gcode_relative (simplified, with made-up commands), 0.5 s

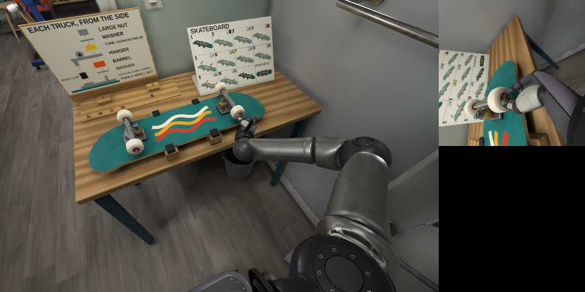R 589 -345 106, 100 -4 1, -2 -77 -63, 6, tips 10 27 104, 13 53 105, 5 38 53, -9 35 47. Base. Head -25 52. Camera 119 -34 636, 56 -26 -79, -42 -91 0

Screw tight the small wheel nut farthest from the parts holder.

G91 G1 X0.1 Y-0.9 Z0.2 A-52.5 B1.7 C-1.2 S14.4
M100 (thumb) 1.3 -5.5 0.1
M100 (index) 0.0 4.1 0.3
M100 (middle) 0.0 -1.3 7.5
M100 (ring) 1.1 -1.5 7.5
